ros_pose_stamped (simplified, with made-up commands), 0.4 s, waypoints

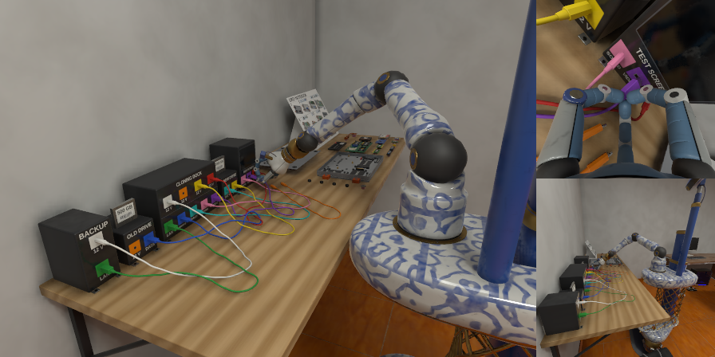R 666 -276 37, 78 5 -62, 28 -92 29, 5, tips 0 -12 134, 9 5 132, -9 4 134. Base. Camera 41 841 494, 43 -83 -34, -89 -45 -4
pose: {position: {x: 0.6658, y: -0.2763, z: 0.0369}, orientation: {x: 0.879, y: 0.194, z: 0.431, w: 0.069}}
gripper: {position: 0.0053}
thumb: {thumb_x: 0.0000, thumb_y: -0.0115, thumb_z: 0.1336}
index: {index_x: 0.0089, index_y: 0.0055, index_z: 0.1322}
middle: {middle_x: -0.0090, middle_y: 0.0044, middle_z: 0.1337}
base: {forward: 0.0000, left: 0.0000, turn_left: 0.000}

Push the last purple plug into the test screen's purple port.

pose: {position: {x: 0.6683, y: -0.2750, z: 0.0411}, orientation: {x: 0.879, y: 0.195, z: 0.430, w: 0.072}}
gripper: {position: 0.0022}
thumb: {thumb_x: 0.0000, thumb_y: -0.0099, thumb_z: 0.1320}
index: {index_x: 0.0085, index_y: 0.0051, index_z: 0.1317}
middle: {middle_x: -0.0056, middle_y: 0.0030, middle_z: 0.1319}
